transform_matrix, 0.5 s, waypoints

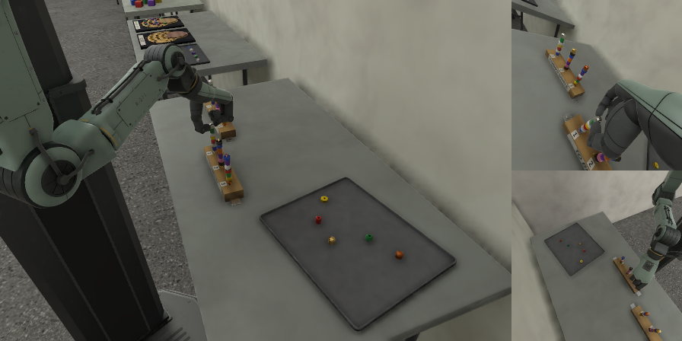R -59 409 105, 0 0 -100, -7 100 0, 6, tips 22 38 129, 25 73 130, 8 53 86, -13 49 76. Base. Camera 635 -65 594, -59 53 -61, 69 73 -3
matrix: -0.998 -0.070 0.004 -0.059 -0.070 0.998 -0.003 0.409 -0.004 -0.003 -1.000 0.105; gripper: 0.006; thumb: 0.022 0.038 0.129; index: 0.025 0.073 0.130; middle: 0.008 0.053 0.086; ring: -0.013 0.049 0.076
base: 0.000 0.000 0.000

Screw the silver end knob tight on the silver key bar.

matrix: -0.814 -0.581 0.001 -0.060 -0.581 0.814 0.004 0.411 -0.003 0.002 -1.000 0.105; gripper: 0.004; thumb: 0.022 0.039 0.128; index: 0.026 0.072 0.130; middle: 0.008 0.052 0.086; ring: -0.013 0.049 0.077
